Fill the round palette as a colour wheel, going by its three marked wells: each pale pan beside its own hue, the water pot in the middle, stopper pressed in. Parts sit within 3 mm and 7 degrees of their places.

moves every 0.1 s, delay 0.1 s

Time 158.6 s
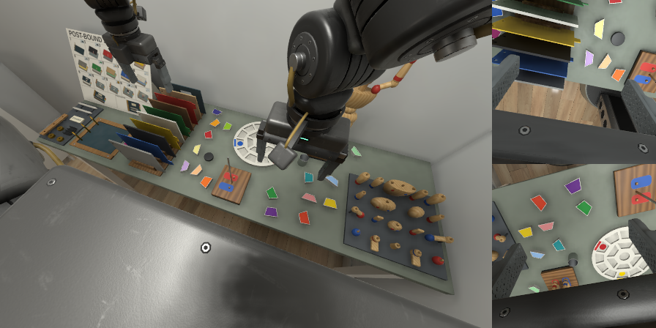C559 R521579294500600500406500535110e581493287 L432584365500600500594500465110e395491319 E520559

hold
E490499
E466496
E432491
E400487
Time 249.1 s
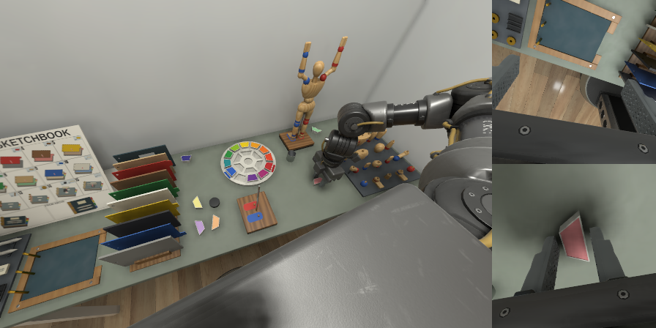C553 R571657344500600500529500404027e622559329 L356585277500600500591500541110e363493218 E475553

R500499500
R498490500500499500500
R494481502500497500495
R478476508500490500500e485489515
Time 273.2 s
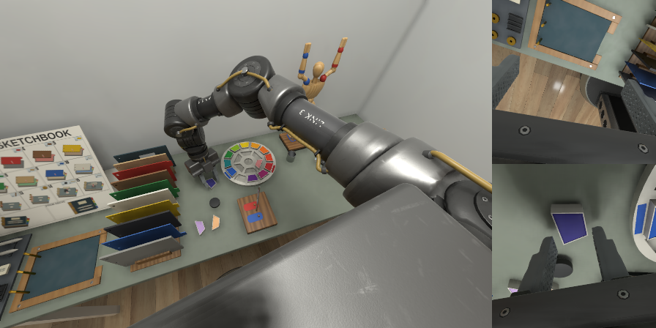C553 R466653341518596479577500563039e506555342 L357586277500600500591500541110e363493218 E475553

R497496503511500510500
R497498503511500509500
R497500502509501508500
R498504502507501506500
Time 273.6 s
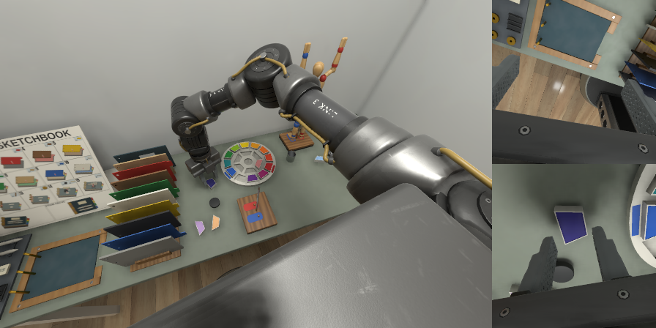C553 R465651342506600493577500564039e514552347 L356586277500600500591500541110e363493218 E475553

R499508501505500504500
R500507501
R501503501501500501500
hold
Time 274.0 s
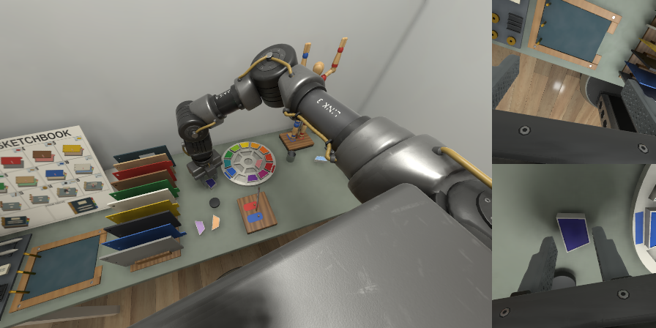C553 R464653343501600500577500563039e516553348 L356586277500600500591500541110e363493218 E475553

R500500499
hold
R500504500
R500511501
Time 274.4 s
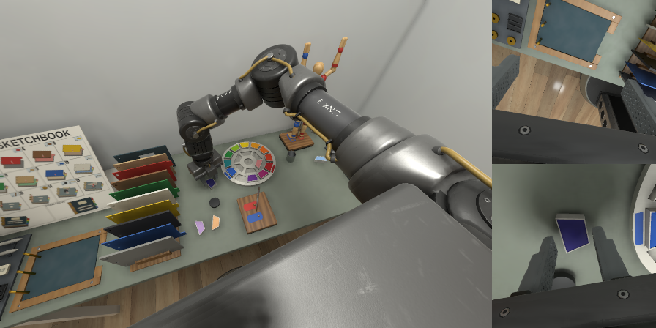C553 R464653343500600500578500563039e517553348 L356586277500600500591500541110e363493218 E475553

R501515500
R501512500
R500506500500500500487
R500502500
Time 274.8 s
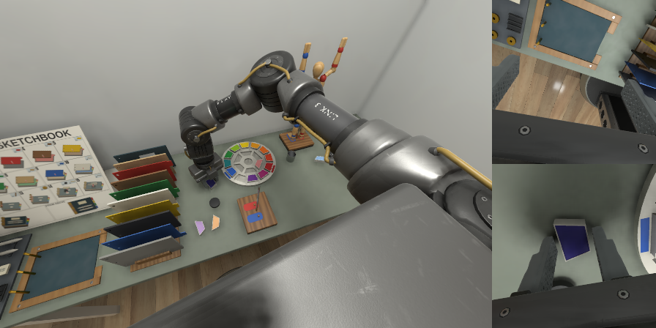C553 R465657343500600500578500563039e516556348 L357586277500600500591500541110e363493218 E475553

hold
hold
hold
hold
R501495500500500500496
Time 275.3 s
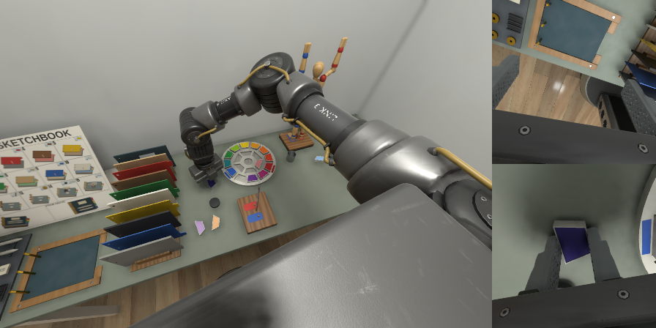C553 R464658343500600500578500563029e516557348 L357586277500600500591500541110e363493218 E475553

R501486500
R509478502500495500500e509479506
R523476504500488500500
R539480507500480500500
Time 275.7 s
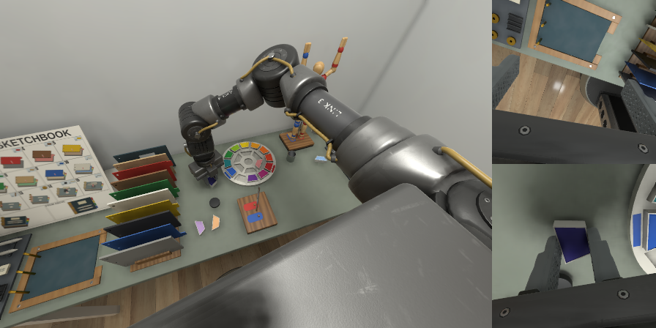C553 R467652343500600500575500566029e518553349 L357586277500600500591500541110e363493218 E475553

R550487510499474500500
R553494510499473500500
R550500510499474500500
R539506507500479500500
